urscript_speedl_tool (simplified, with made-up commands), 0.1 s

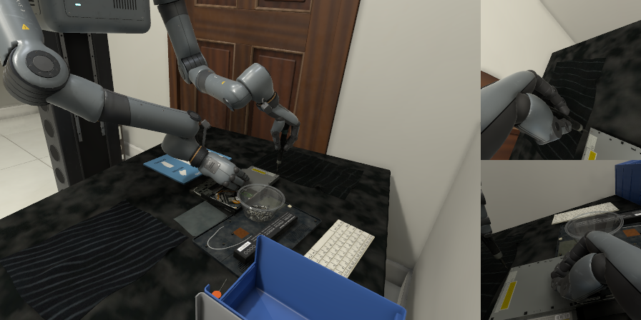R 40 427 751, 64 63 45, 58 -1 -82, 0, tips 17 38 122, 24 50 125, 6 44 71, -13 40 63. L 152 334 810, -1 99 10, -95 2 -30, 7, tips 17 -34 123, 24 -57 124, 6 -59 124, -14 -43 56. Base. Camera 960, 3 44 90, 100 -7 0

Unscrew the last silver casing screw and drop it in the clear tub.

right: speedl(in_tool([0.000, 0.000, 0.000, 0.00, 0.00, 0.00]), a=5)
right: rq_move(255)
right: set_thumb([0.000, 0.000, 0.000])
right: set_index([0.000, 0.000, 0.000])
right: set_middle([0.000, 0.000, 0.000])
right: set_ring([0.000, 0.000, 0.000])
left: speedl(in_tool([0.003, -0.009, -0.002, 0.09, -0.01, 2.15]), a=5)
left: rq_move(255)
left: set_thumb([0.000, 0.000, 0.000])
left: set_index([0.000, 0.000, 0.000])
left: set_middle([0.000, 0.000, 0.000])
left: set_ring([0.000, 0.000, 0.000])
set_base([0.000, 0.000, 0.00])
